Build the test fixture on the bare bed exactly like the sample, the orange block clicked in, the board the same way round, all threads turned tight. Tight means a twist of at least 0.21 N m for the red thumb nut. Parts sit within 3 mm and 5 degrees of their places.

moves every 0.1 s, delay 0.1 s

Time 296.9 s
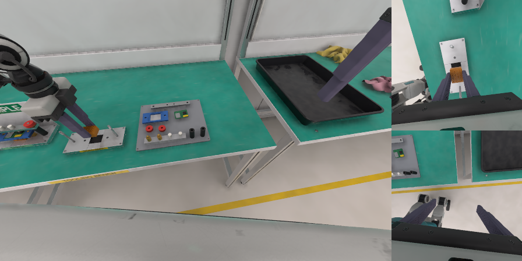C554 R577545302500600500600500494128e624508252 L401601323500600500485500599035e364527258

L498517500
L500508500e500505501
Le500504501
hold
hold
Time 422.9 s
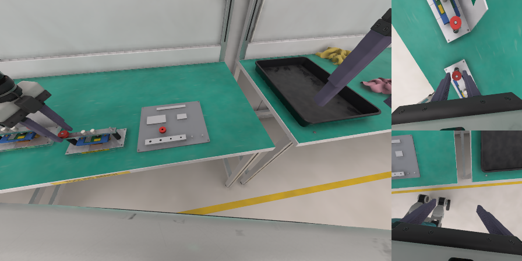C554 R582546302500600500600500493128e630507251 L385599319500600500515500599038e366538247

L505483501500499500500
L518479504500493500500
L532479506500487500504
L544486508500484500500
L550494509500483500500e513517535
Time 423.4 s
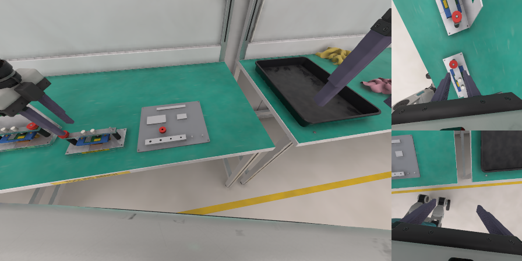C554 R582546302500600500600500493128e630507251 L395589321500600501502499600038e367542252

L552501510499483500500e514510535
L552504510500483500500e515502534
L552507510500483500500e515498532
L552510510500483499500e518498533
L552512510500483499500e520499532
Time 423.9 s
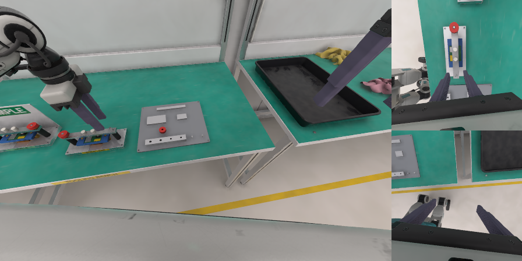C554 R582547302500600500600500493128e630507251 L424591326499600500470500595042e375546271

L551513509500483499500e524503532
L550514509500483499500e526503531
L550516510501483499500e528502530
L549518510501483500500e530505528
L547519509500483500500
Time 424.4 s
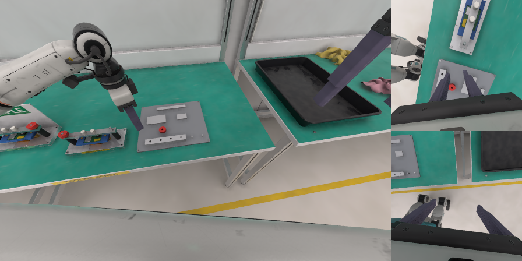C554 R582546302500600500600500493128e630507251 L451599331500600500442500581042e389547289

L539519507500483499500
L530518506501484499500
L519515504501488499500
L509513501500493500500
L503507500
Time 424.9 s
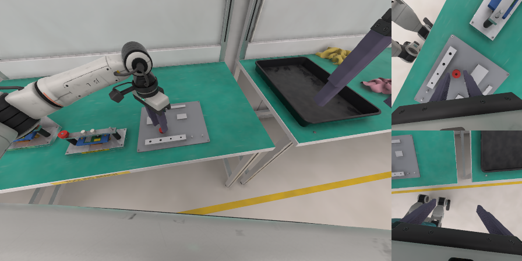C554 R582546302500600500600500493128e630507251 L468608334500600500422500563042e403552298

hold
L500500501501500499500
hold
L499500500
Re498505501 Le500505501
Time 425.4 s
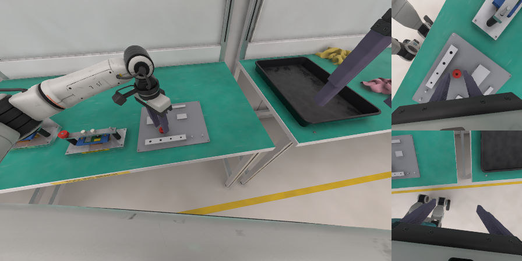C554 R582546302500600500600500493128e630507251 L468610335500600500421500562042e403553298

L500506499
L500510500
L500509500
L500506500500500500460
L500503500500500500460
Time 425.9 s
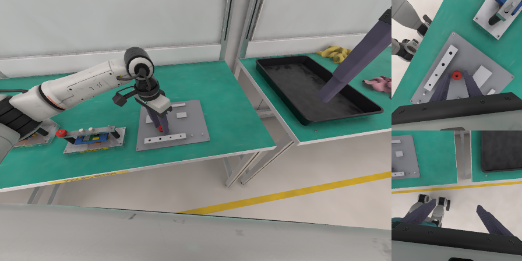C554 R577546302500600500600500494128e624508252 L463612335500600500421500561042e397555298

L500502500500500500460
L500501500500500500462
L500501500
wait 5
L497493499
L492485498500499500500
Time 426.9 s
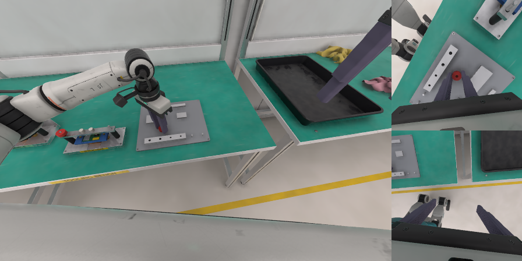C554 R577546302500600500600500494128e624508252 L462613335500600500421500561028e397555298

L485480497500493500500
L480480496500485500500
L477481495500481500500
L474483494499481500500
L474484494499481500500e481488487
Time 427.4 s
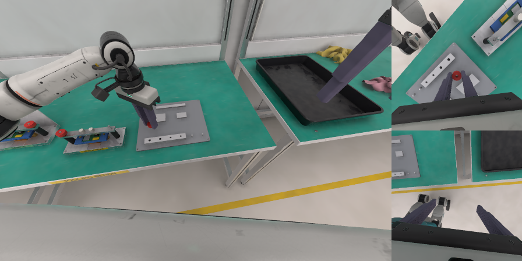C554 R577546302500600500600500494128e624508252 L453602333501600501409500542028e391551295

L474486495500481501500e480482486
L474486495500481501500
L473487494499481500500
L472488494500481500500
L472488494500481500500
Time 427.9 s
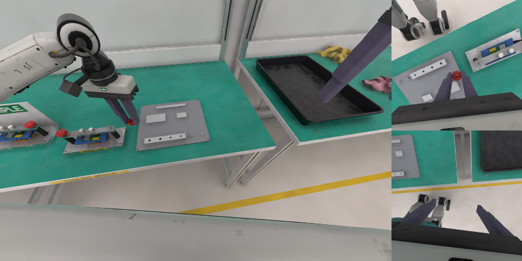C554 R577546302500600500600500494128e624508252 L438595329500600500400500507028e380545287

L472489494500481500500
L472490494500481500500
L472494494500481501500
L474498494499482501500
L482504496499487500500
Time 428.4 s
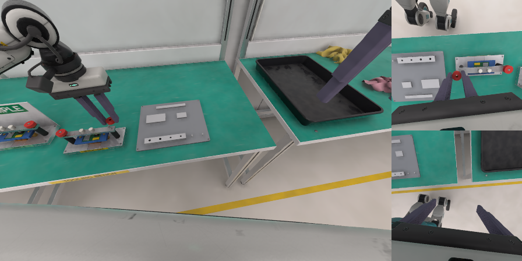C554 R577546302500600500600500494128e624508252 L423590326500600501404500472028e372542276

L491508498500493500500
L497507500
hold
hold
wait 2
L501502500
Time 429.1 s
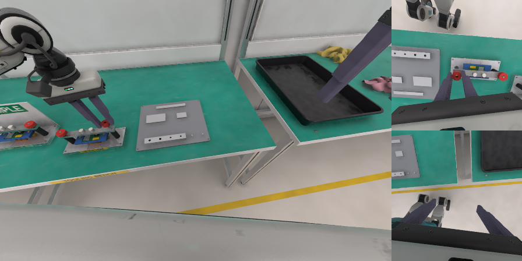C554 R577546302500600500600500494128e624508252 L419592326500600500407500463028e369542272

L501503500
L500504500
L500504500
L500504499
L500504500
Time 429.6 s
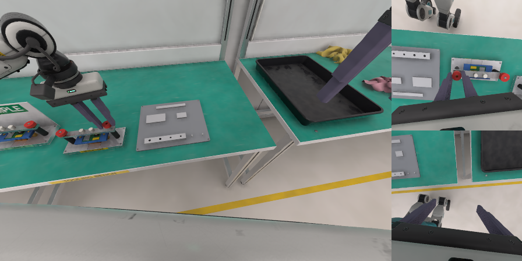C554 R577546302500600500600500494128e624508252 L419594326500600500407500463028e369543272

L500505500
L500505500
L500504500
L500503500
hold
